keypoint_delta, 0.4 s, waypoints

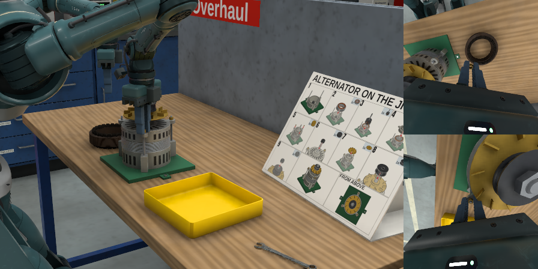R -148 415 1315, 0 100 0, 48 0 88, 14. L -273 362 1534, 0 100 0, -11 0 99, 9. Base. Camera 547, 0 31 95, 100 -1 0

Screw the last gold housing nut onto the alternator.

R500500500529500498472500501 L500500500501500492499500509 B500500500
